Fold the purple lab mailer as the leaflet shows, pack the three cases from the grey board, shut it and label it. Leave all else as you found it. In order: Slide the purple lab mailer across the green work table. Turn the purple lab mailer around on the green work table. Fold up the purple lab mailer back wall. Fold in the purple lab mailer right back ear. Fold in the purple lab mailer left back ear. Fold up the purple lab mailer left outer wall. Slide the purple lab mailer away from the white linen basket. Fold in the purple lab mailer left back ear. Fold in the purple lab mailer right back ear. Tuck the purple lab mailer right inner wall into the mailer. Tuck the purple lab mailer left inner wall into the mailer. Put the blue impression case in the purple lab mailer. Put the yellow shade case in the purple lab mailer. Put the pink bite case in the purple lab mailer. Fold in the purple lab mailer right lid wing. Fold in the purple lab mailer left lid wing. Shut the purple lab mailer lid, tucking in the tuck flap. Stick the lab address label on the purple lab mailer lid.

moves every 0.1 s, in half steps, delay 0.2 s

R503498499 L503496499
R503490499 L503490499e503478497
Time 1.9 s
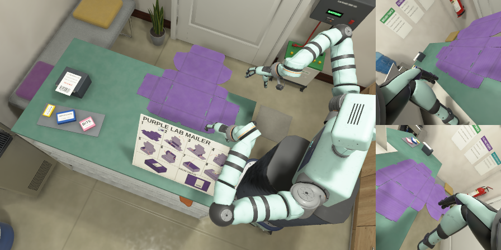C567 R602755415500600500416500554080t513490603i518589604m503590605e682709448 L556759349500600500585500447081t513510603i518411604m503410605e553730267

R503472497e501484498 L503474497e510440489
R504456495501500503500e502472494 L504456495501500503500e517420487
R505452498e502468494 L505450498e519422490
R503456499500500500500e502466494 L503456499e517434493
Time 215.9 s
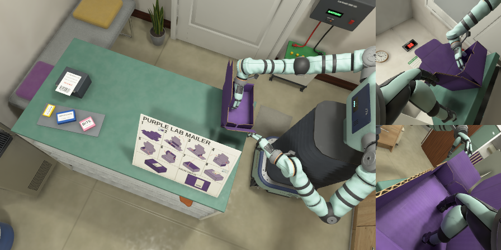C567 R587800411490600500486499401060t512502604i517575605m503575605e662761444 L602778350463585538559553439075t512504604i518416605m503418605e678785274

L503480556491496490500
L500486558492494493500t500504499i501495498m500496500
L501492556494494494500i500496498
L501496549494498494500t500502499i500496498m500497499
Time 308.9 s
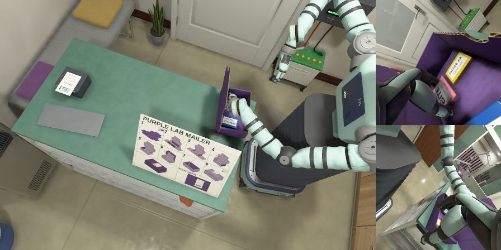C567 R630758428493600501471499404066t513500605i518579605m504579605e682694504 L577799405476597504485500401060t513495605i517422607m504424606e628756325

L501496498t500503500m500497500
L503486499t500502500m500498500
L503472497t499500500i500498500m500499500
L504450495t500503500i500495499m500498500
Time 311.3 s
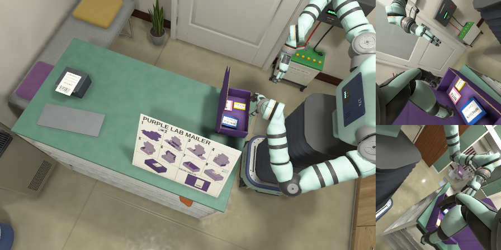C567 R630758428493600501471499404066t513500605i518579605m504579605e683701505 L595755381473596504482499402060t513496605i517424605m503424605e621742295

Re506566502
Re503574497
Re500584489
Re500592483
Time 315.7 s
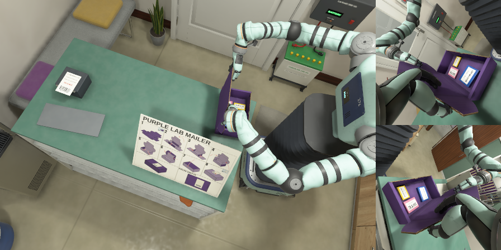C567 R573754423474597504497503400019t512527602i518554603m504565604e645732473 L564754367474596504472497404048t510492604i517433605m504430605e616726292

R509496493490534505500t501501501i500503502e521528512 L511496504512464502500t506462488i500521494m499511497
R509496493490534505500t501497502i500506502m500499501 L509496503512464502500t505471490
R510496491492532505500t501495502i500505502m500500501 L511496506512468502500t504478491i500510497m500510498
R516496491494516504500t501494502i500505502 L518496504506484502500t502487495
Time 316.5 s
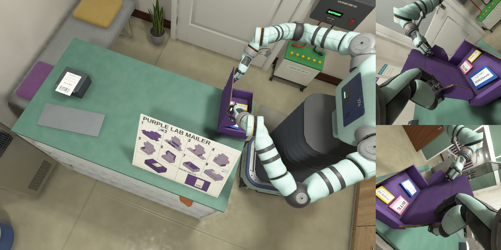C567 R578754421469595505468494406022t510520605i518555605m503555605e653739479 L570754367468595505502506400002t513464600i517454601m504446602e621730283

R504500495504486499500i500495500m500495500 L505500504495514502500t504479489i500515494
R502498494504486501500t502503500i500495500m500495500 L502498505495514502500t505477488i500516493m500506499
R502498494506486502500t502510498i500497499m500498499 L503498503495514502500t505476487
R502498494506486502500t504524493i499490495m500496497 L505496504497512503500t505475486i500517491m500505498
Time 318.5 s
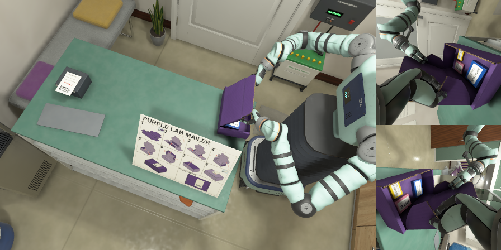C567 R591762415429569511485499401000t516531603i518542602m504540601e672758480 L584763369429569511485500401000t517465602i517455604m503458600e635747275

R529542496509500535500 L531540496505500538500
R527546497507498534500 L527544495506500536500t498474485
R523550500507498534500t500526486i499484491 L524548494505500534500
R521552501506500530500 L518550492504500531500
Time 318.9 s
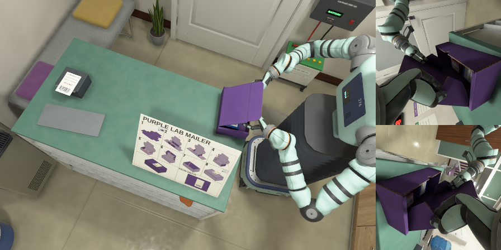C567 R597770415413547513485500401000t516532603i518542603m504540601e691769476 L590771367413547514485501401000t517465602i517455604m503458600e651761273

R517550500506500525500 L515548495503500527500
R509534499503500516500 L510530497500500517500
Rt501525487i500484490m500496498 L504512499
hold
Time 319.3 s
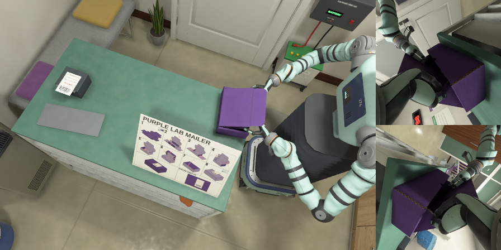C567 R600779415405529514485499401000t513532602i516542603m504542601e703774473 L592779366405529515485501401000t516465602i518455604m503457601e666769274

Rt501519492i500487493m500497499 Lt498480490i499515492
R500502500t500507497i500496498m500499499 L501500503499500497500t499493497i500505498m500501500
R501500503501500496500t500500499i500501500m500501500 L499498502t500501500i500499500m500499500
Rt500500499i499502500m500502500 L498496499497500497500
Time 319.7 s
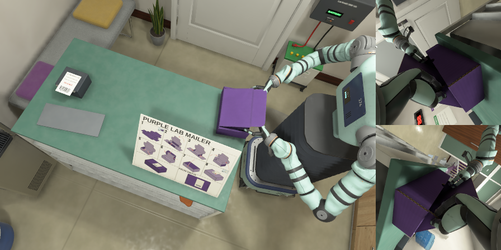C567 R600779415405529514485499401000t513531603i517542602m503542601e704774472 L593779366405529515485501401000t515466603i517455604m503456601e666769274

R499498502501500496500i500501500m501500500 L499496497497500497500
R501496503499500496500t501501500i500501500m500501500 L501498498499500496500t500499499i500499500m500499500
R501496503499500496500t501498500i500504500m500504500 L501496498t500501499i500497500m500497500
R501496504t501494501i500509502m500510502 L501496498499500497500t499507500i500493501m500491502
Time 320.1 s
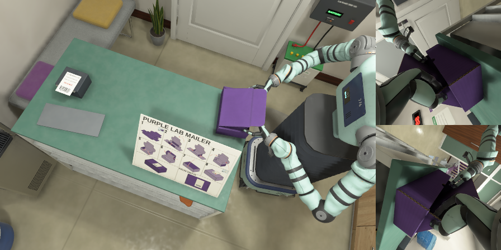C567 R600779416406531515485500401001t512529603i517543603m504544601e703773473 L592779365406531515484501401001t515468603i517454604m503455601e665768273

R503494503499500497500t501494501i500508502 L501494496499500497500t499507501i500495501m500492503
R512492502499500496500t500495501i501508502m500508503 L510492495499500496500t498509502i500494501m500492503
R523488500t499496501i501506501m500505502 L522488493499500496500t499506502i500495501
R533484497499500497500 L532486493499500497500t499503501m500497501
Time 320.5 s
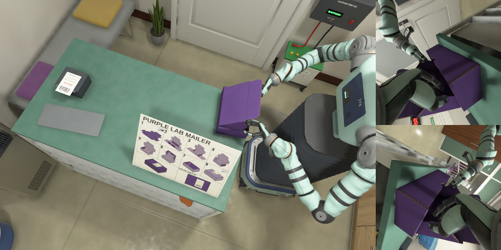C567 R601779416407534514485500401016t513524604i517552604m504553603e703772475 L593779365407534515484501401015t514475603i518448605m503447604e664767272

R540484495499500497500i500503501m500503501e529504496 L539484491499500497500t499501500i500497500m500497501
R543484494499500496500 L542484490499500497500i500498500
R541484493i500501500 L539484493499500497500
R525490496 L523488496t500501500
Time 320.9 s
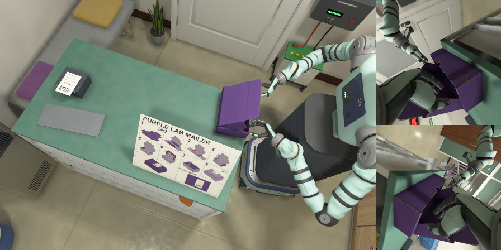C567 R610775415408537514485500401023t512521604i517557606m503557605e709773475 L602775363408536514485500401023t513478604i518443605m503443605e668767269

hold
Ri500501500
hold
L502498501
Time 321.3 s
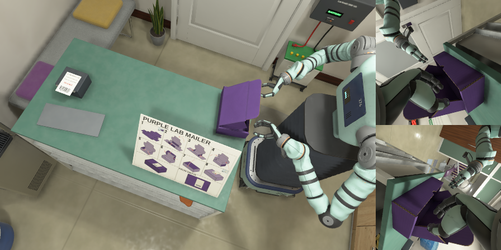C567 R612775415408537514485500401023t512521604i518557605m503557605e711773475 L604775362408537514485500401024t513479604i518443605m503442605e670766268

hold
R502496501
hold
hold
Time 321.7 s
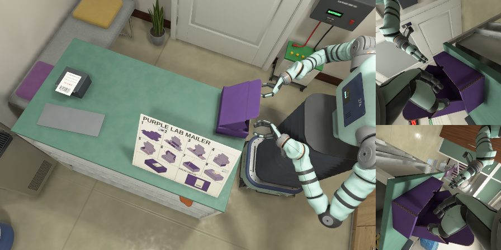C567 R612775415408537514485500401023t512521604i518558605m503557605e711773475 L604775362408537514484500401024t513479604i518443605m503442605e670767268

R502498501
Le477480487
Le452458474
Le441446474
Le438442478
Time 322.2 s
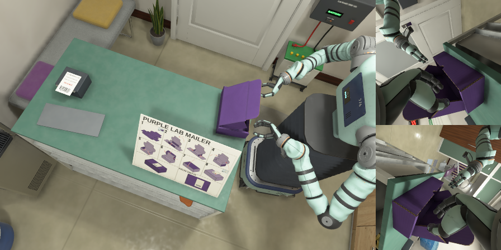C567 R612775415408537514485500401023t512521604i518558605m503557605e711773475 L604775362408537514485500401024t513479604i518443605m503442605e665762265

Le438440484
Le442444490
Le463464495
hold
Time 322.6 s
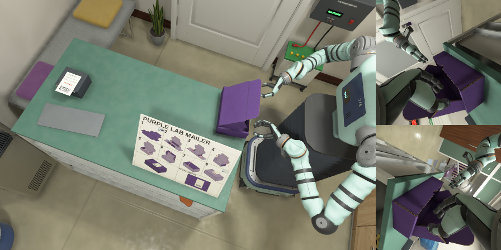C567 R612775415408537514485500401023t512521604i518558605m503557605e711773475 L604775362408537514485500401024t513479604i518443605m503442605e652750262

hold
R504492518495502485500t500497500i500502500m500503500 L499494480502498484500t500501500i500499500m500499500
R507490534488506474500i500503500 L495492466504494472500
R504492525492504482500t500491500i500508500m500508500 L496492477503496480500
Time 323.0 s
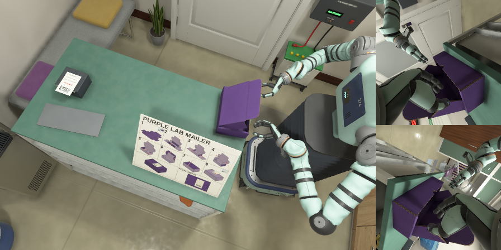C567 R612775417410542514484499401024t512521604i518558605m503558605e710771477 L604775360410541514485501401024t513479604i518443605m503442605e650746260

Rt500487500i500513500m500513500
hold
hold
hold
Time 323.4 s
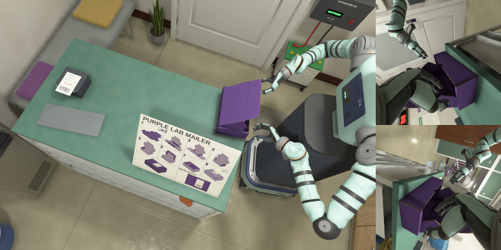C567 R613774420414550514482497402047t512510604i518570605m503570605e709769480 L603774358414549513487504401026t513480604i518442605m503442605e649741258

hold
hold
R503496503499502497500t500498500i500502500m500502500 L501496496499498497500t500501500i500499500m500499500
R503494520492504487500t500497500i500503500m500503500 L496494482502496484500
R505492534487506476500t500498500i500502500m500502500 L494492468503494474500
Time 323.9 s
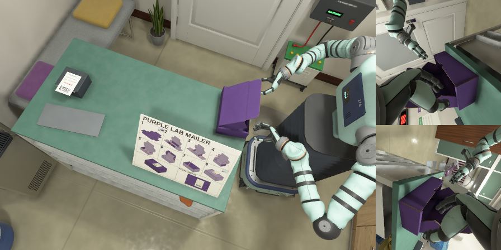C567 R613774420414550514482497402053t512507604i518572605m503572605e709769480 L603774357414549513488504401026t513480604i518442605m503442605e649741258

R504494525492504482500t500493500i500506500m500506500 L496494477502496482500
Rt500489500i500511500m500511500 L499496491
Rt500488500i500511500m500512500 L503496499501500498500
Ri500508500
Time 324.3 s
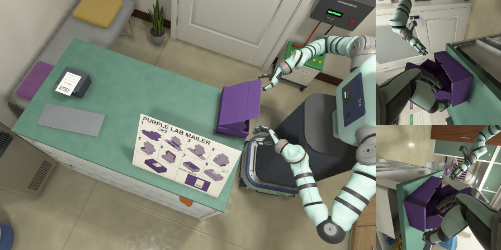C567 R613774425422561513478493403066t512500604i518579605m503579605e707764485 L602774353421560511491507401027t512480604i518441605m503441605e649734255

L503498499
R501496503499500497500t501498500i500501500m500502500 L501498498501500498500
R491496518492500487500t501497499i500503499m500503500 L499492491509498488500
R485494531487500476500 L499486485516494480500
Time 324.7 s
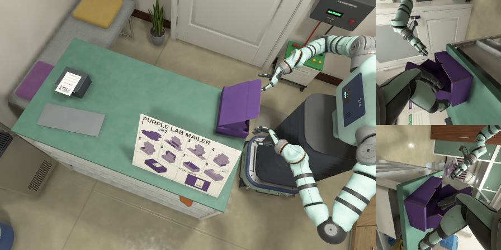C567 R613774425422561513478493403080t512492604i518586605m503587605e707764486 L602774353421561512491508401027t512480604i518441605m503441605e648733254

R490492522492500482500 L500490489512496485500
R496494511496498492500 L501494496506498494500
R489496517493498485500e481476517 L502490494512496490500
R476494530486498474500 L502484488520494480500
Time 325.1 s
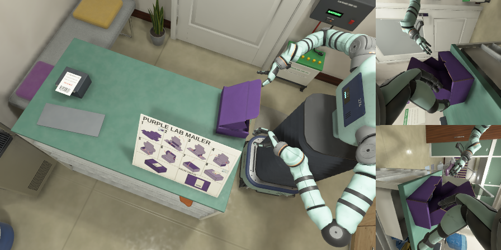C567 R611774430431572509478490403080t513489603i518589604m503589605e702757492 L602773350428568515496517402027t512481604i518441605m503441605e650730252

R461494533486494469500 L501482485524494475500
R447494530485488471500 L499486485526494475500
R435492527482484472500 L497484484526494475500
R428492523482484472500e413484481 L499484485526494475500
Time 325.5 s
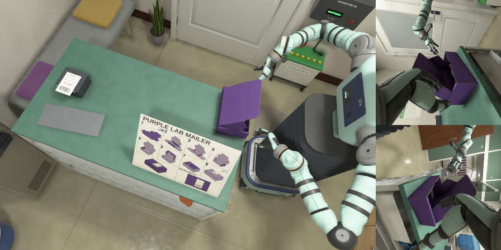C567 R604774435445584500479486403080t513489603i518589604m503590605e690747496 L602770348438575523503532405027t512481604i518441605m503441605e654726249

R427494518484482473500 L501484485526492475500
R424496515484482475500 L501484485526492475500
R414506503485484476500 L502484488527492478500
R407522486489486479500 L502484490529492479500
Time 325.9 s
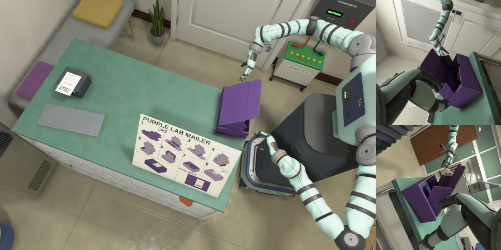C567 R586773440468593479489475404080t513489603i518589604m503590605e669743490 L602767345454580538518551416027t512481604i518441605m503441605e658723246

R419534460494494487500 L501484492529492479500
R435542438499500496500 L504484495530492481500
R449542424 L508484496530492483500
R461538414 L507484498530490483500
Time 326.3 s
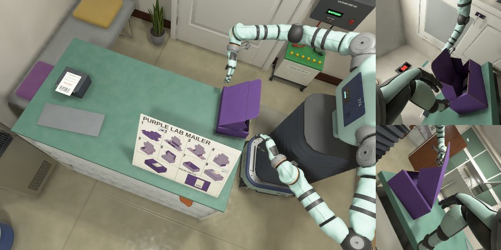C567 R569779434480594471493470405080t513489603i518589604m503590605e647741470 L602764344463577551531562428027t512481604i518441605m503441605e664727245

R475532406501502503500 L506480502532490482500
R483528405 L506478506532490482500
R494522421 L507478511530490483500
R504516442 L505476515531490484500
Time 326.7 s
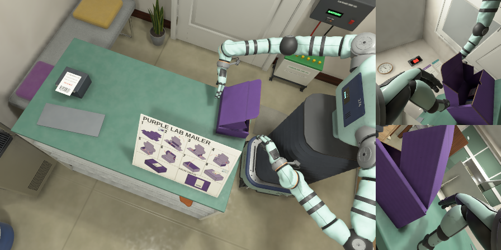C567 R562788414480594471494470405080t513489603i518589604m503590605e639741452 L603760344469568566545572447027t512481604i518441605m503441605e670735246

R515510465 L507476515531490484500
R523504485 L507476515530490483500
R518500498 L507476515531490486500
L507474517531490486500
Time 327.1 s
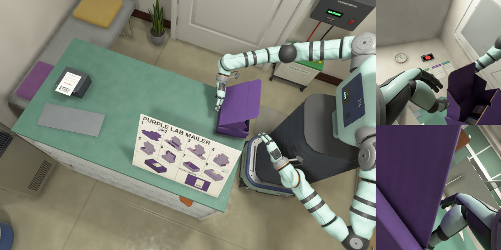C567 R563791402480594472493470405080t513489603i518589604m503590605e641745451 L604755347471554579558575469027t512481604i518441605m503441605e677747250

R504498501 L506468536520490492500
L507462562510492502500
L506460583504492508500
L505464598498494510500
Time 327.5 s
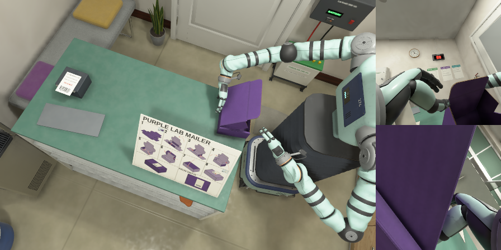C567 R564792402480594472493470405080t513489603i517589604m503590605e642745451 L605748356468541586565575489027t512481604i518441605m503441605e681765263

L505476604498496510500
L506490602
L505500593499498504500
L504508578
